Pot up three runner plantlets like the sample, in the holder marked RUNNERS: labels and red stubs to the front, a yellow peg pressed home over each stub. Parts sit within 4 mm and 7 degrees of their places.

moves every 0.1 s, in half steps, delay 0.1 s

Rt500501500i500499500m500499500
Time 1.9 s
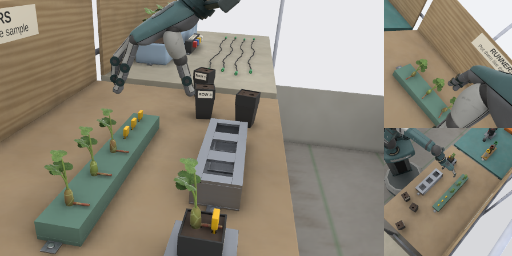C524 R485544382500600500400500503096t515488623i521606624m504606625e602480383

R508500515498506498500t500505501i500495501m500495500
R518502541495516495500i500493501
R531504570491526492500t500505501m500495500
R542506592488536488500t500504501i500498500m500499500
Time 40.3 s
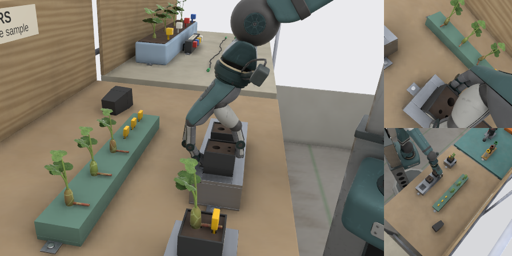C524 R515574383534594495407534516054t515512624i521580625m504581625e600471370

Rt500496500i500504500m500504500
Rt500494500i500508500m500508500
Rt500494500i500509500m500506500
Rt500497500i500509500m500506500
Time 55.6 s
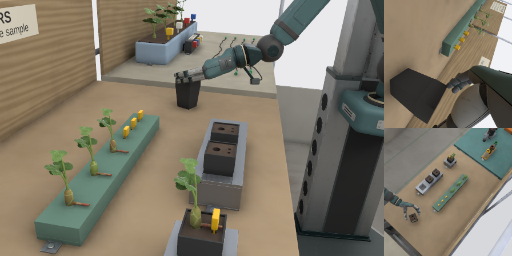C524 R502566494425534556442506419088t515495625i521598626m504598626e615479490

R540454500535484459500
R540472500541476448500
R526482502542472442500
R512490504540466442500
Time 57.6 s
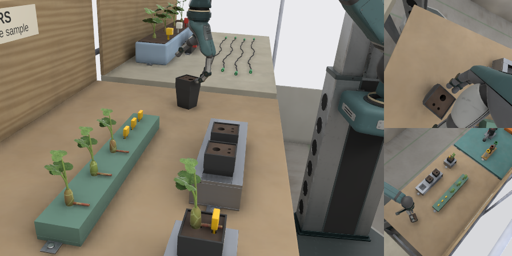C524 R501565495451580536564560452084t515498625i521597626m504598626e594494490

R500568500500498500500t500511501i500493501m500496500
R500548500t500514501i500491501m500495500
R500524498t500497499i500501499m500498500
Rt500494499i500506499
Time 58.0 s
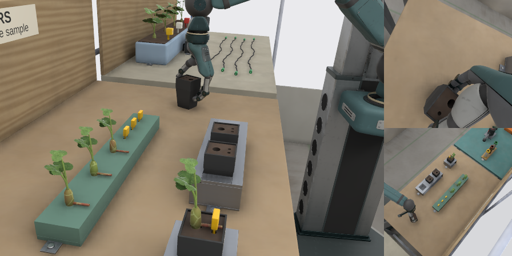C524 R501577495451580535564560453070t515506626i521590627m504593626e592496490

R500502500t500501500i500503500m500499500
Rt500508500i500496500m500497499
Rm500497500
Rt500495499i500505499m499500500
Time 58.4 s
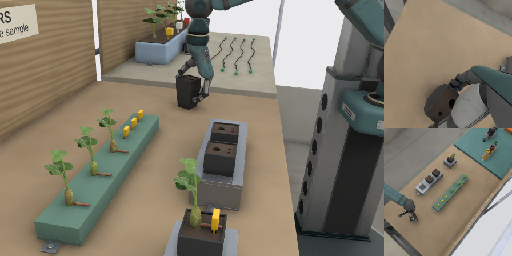C524 R501578495451580535564560453073t515505625i521593627m504592625e591496490

Rt500491499i500503499m500503500
R502500498t500490499m500503500
R505498497500502500500t500496499
Rt500504500i500496500m500495500
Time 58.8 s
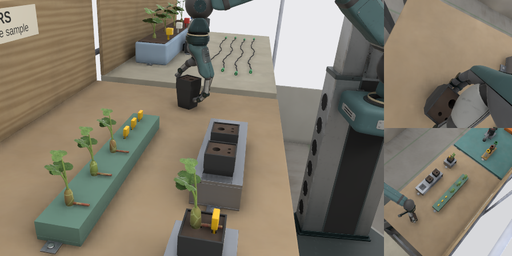C524 R501578495451580535564560453080t515499624i521595625m504594625e592496490

Rt500506500i500495500m500495500
Rt500506500i500495500m500495500
Rt500506500i500495500m500495500
Rt500506500i500495500m500495500
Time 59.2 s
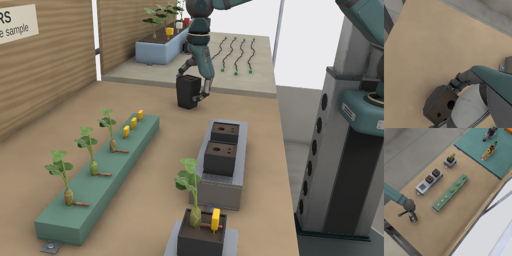C524 R501578494452580536564560452070t515504624i521589625m504589625e592496490

Rt500501500i500495500m500499500
Rt500504500i500498500m500499500
Rt500511500i500495500m500497499
Rt501517500i500492500m500495500
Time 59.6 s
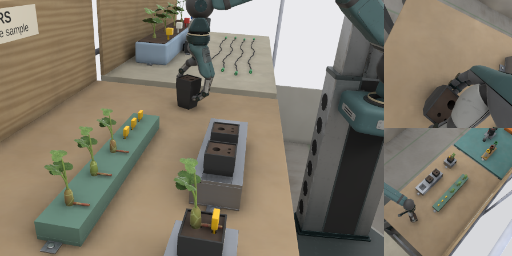C524 R501578494452580536564560452067t515505624i521587625m504587625e592496490

Rt501517500i500491500
R500498500t501517499i500489499m500493499
R500492500
R500482500m500492499
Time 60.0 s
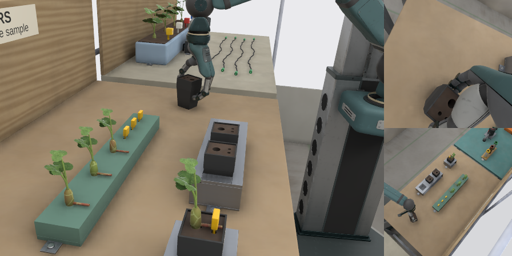C524 R501577494452580536564560452063t515509624i521586625m504587625e592496490

R500472500i499489500
R502458500500506500500t500515498i499487499m500491499
R506444501500514502500
R512448502499528504500
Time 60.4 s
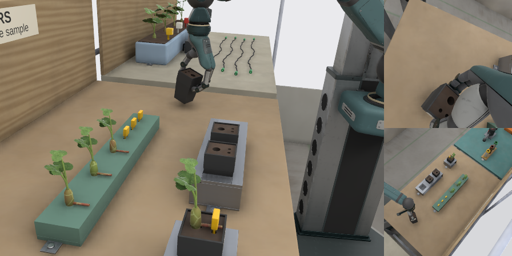C524 R501571494452580537563560451054t516514624i521583625m504583625e593495490

R518468503499544506500
R519486505499554508500
R521492505497558508500
R521490505497558506500
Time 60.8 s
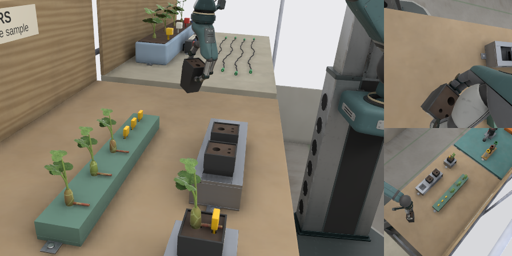C524 R506564496464578551539562432054t515514624i521582625m504582625e597491490

R521490507497558506500
R519490507495556507500
R519492507495556507500
R519492509495558507500
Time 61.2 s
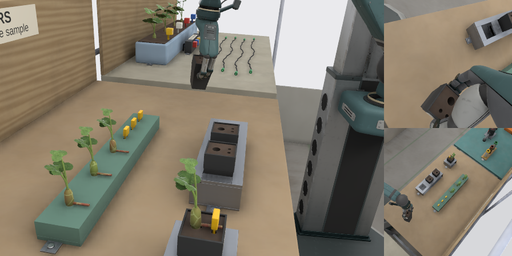C524 R511562498484579560504561421054t515514624i521582625m504582625e602488491

R519492509493558507500
R521490509493556507500
R519490509493556507500
R519490509491556507500
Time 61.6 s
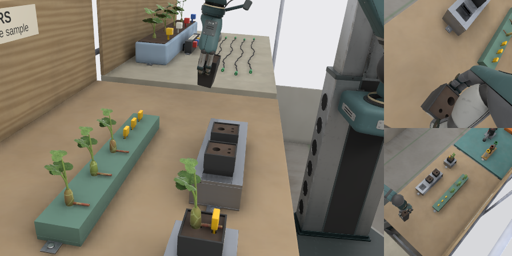C524 R516560500506582557467556424054t515514624i521582625m504582625e606484492

R518490511491556507500
R520488511491556507500
R520490511491556507500
R520490511489556506500
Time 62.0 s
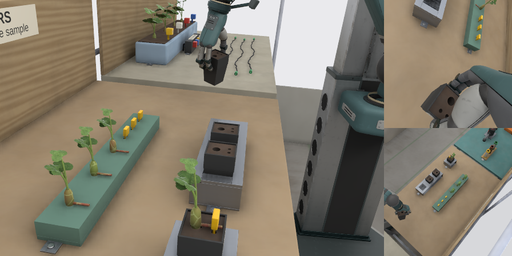C524 R521558502523586545435548442054t515514624i521582625m504582625e611481493

R520490513489556506500
R520492513489556508500
R520492513489556508500
R522490514487556508500
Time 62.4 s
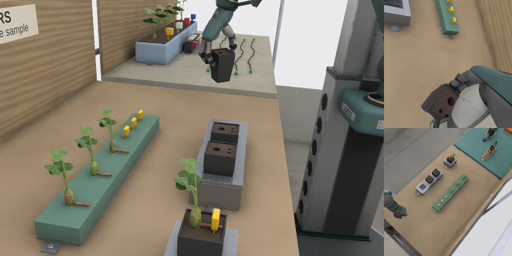C524 R526557504534591525413540470053t515514624i521582625m504582625e617478495

R522490514487556508500
R522490514487554508500
R520492511489548506500
R515494508491534505500
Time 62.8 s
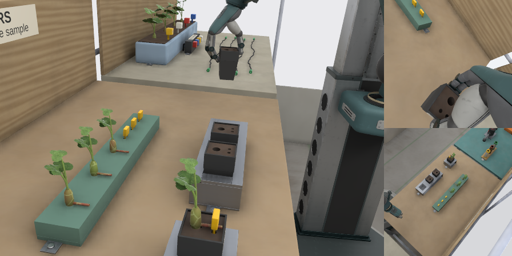C524 R530555505534594504406534501053t515514624i521582625m504582625e625475495

R507498505495516503500t499514499i500488499m501493499
hold
R500500500500500500500
R500498500
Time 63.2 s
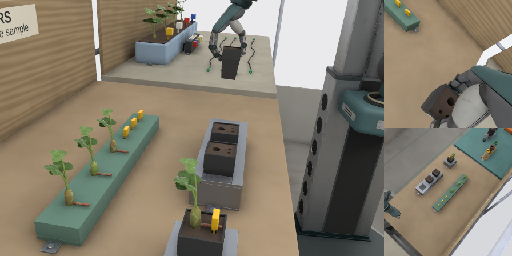C524 R532554506532595495406532514054t514513624i521581625m504582625e628474495

B503500500
Rt502515498i500490499 B510500499
B521500498
B532500498
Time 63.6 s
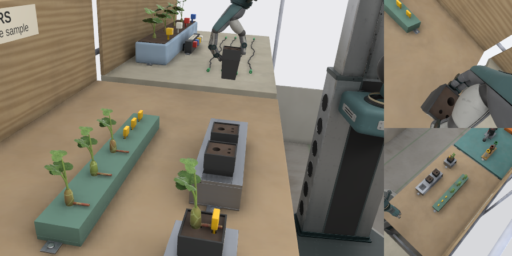C524 R532554504532595495406532514054t514513624i521581625m504582625e628474494

B542500498
B550500497
B557500496
R500500500 B562500495
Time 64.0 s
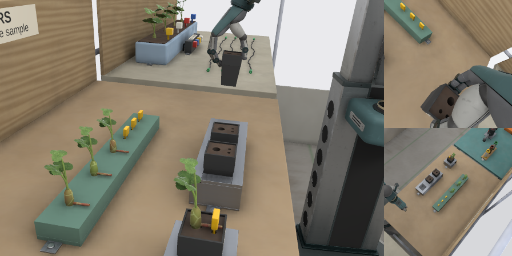C524 R530554485532595495407532515053t515513624i522581625m504582625e626474477

B565500495
B566500495
B567500495
B564500495
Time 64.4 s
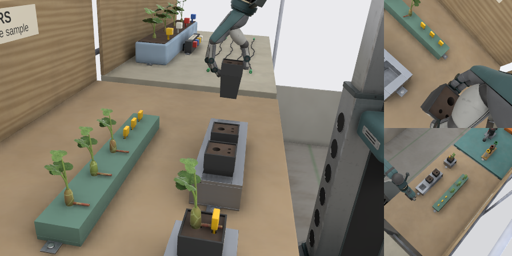C524 R527554459532595494407532516053t515513624i522581625m504582625e623474449

Rt502515499 B560500496
B553500496
B546500496
B537500497
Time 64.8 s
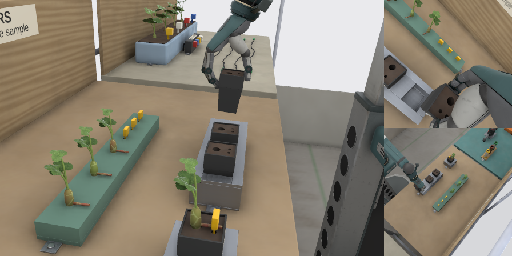C524 R524554435532595494407532518054t515513624i522581625m504582625e620474424

B527500498
B516500499
hold
hold
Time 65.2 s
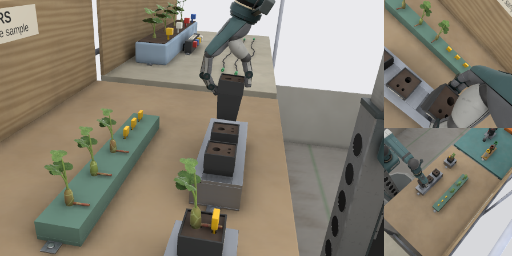C524 R523554426532595494407532518054t515513624i522581625m504582625e619474412

hold
hold
R500520502499500496500 B500500500
R501538508499500492500
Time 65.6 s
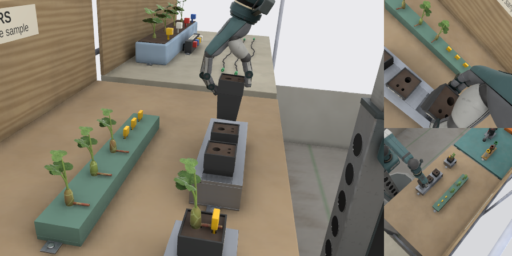C524 R523555426532595494407532518054t515513624i522581625m504582625e619474412

R499530506
R500510502
R502500500500500500500
hold
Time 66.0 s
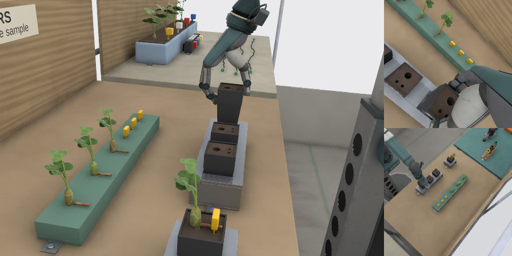C524 R523560427535593493408536518054t515513624i522581625m504582625e615475412

R500504500
R500524500
R500548502500498500500
R500558502
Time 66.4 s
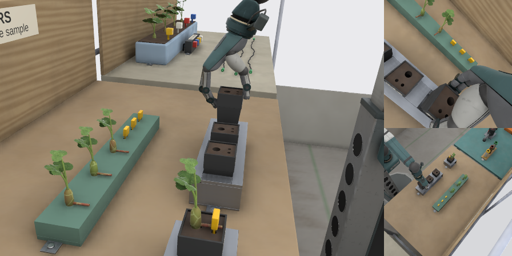C524 R523563427535593493408536518054t515513624i522581625m504582625e615476413

R500552500
R502536498
R500524500
hold
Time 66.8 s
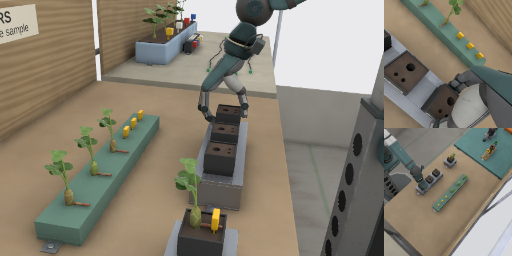C524 R523573427536593494408536517054t515513624i522581625m504582625e611477413

R500502500
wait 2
Rt501508500i499495500m500497500
Rt500499500i500499500m500499500
Rt500498500i500502500m500502500
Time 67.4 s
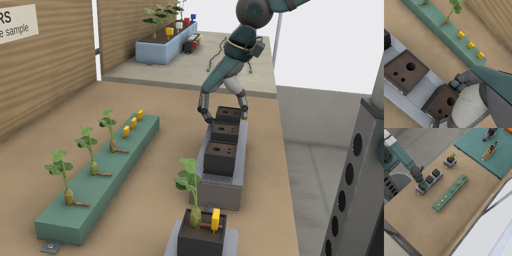C524 R523574427535593494408536517055t516512624i521581625m504582625e611477413

Rt500497500i500504500m500504500
Rt500495500i500508500m500507500
Rt500494500i500509500m500507500
Rt500496500i500509500m500507500
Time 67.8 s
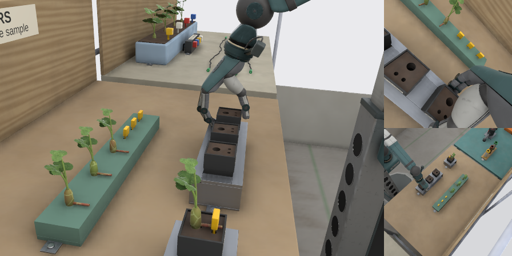C524 R523574427535593494408536517063t515507624i521584625m504586625e611477413

Rt500499500i500508500
Ri500508500m499505500
hold
Ri500508499
hold
Ri500508499
Rm500502501
